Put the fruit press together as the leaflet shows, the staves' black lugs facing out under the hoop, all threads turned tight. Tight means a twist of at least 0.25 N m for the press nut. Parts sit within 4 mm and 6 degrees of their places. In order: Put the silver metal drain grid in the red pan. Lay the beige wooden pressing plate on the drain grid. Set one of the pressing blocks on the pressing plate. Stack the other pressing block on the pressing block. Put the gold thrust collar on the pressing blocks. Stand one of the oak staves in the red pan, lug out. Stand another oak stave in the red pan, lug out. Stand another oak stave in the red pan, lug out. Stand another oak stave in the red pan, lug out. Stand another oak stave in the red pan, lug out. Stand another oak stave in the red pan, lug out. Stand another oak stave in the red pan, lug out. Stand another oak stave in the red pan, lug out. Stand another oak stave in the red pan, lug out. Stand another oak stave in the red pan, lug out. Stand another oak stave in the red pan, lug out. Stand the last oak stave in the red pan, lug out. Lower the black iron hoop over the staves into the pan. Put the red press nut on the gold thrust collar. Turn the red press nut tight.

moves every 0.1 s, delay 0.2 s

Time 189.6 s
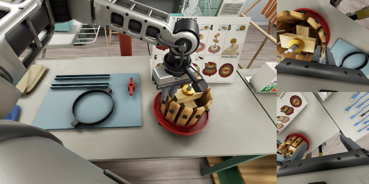C552 R618557320500600500590500456110e612510248 L525590320500600500404500471017e454521334 E526552

L456503505500469500522
L455515505500467501500
L455519503500466501500
L455519501500467500500
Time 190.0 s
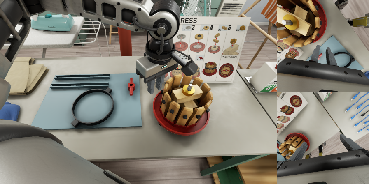C552 R618557320500600500590500456110e613510248 L509587322501600500423500436039e436520332 E526552

L455518500500467500500e455507484
Re500497500 L455518499500467501500e458506481
L456518497500466501500e460508479
L456518495500466500500
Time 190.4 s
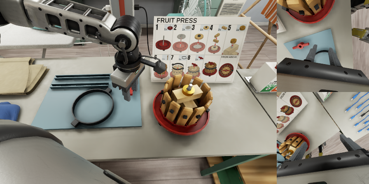C552 R619557320500600500590500456110e613509248 L489595323500600500463500407039e417524326 E526552

L456519493500467500500
L456518491500467500500
L456518490500467500500
L456518488500467501500
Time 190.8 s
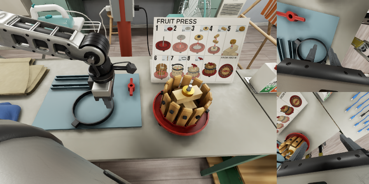C552 R619558320500600500590500456110e613510248 L470604320500600500513500401039e399529313 E526552

L457518487500467501500
L458518486500468500500
L459517485500469500500
L466514487500474500500e484499461
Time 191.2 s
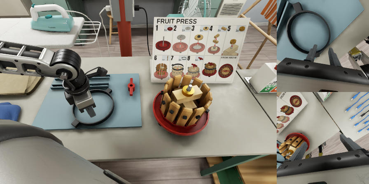C552 R618558320500600500590500456110e613510248 L451612315500600500558500419039e385531294 E526552

L475510490500481500500e490500471
L486506495500489500500e495501483
L494503498
L499501500500499501500
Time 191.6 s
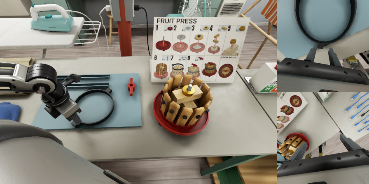C552 R619558320500600500590500456110e613510248 L438617310500600500583500444039e380530281 E526552

L500500500
hold
hold
L499509500499500499500
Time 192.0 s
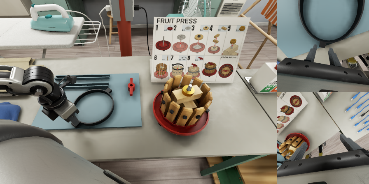C552 R618558320500600500590500456110e612510248 L438617310500600500584501445039e380530282 E526552

L498518501
L498521501
L500519500
L500513500
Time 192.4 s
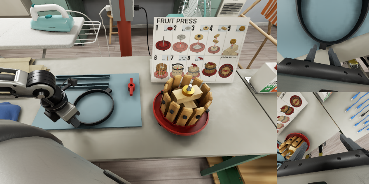C552 R618558320500600500590500456110e613510248 L437623310500600499584499445039e381530285 E526552

L500507500500499500461
hold
hold
hold
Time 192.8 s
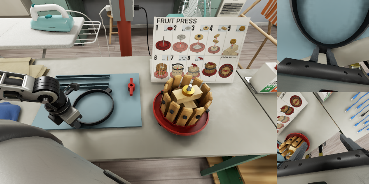C552 R618558320500600500590500456110e612510248 L437627310500600499584499446024e382531288 E526552

R498500499 L500498500
R489501495 L500486500
R478501490 L501471502501501500500
R470501486 L505454508501505500500
R466501485 L511444515500509500500
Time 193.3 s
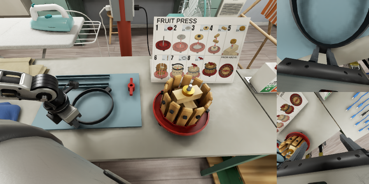C552 R614558318500600500590500456110e614509246 L437621310500600499584500446024e381530284 E526552

R465501485 L519445527500516500500
R465502485 L526453537500523500500
R465502485 L532465546501529500500
R466502485 L537475551501532499500
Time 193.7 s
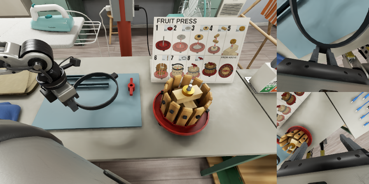C552 R599559311500600500590500456110e616508241 L445599321500600499569499428024e382529288 E526552

R465501484e500494496 L541480550501534499500
R465501484e498493499 L544482547501535499500
R465502484e498495501 L546483541501535499500
R465502485e497496504 L549483534501535499500
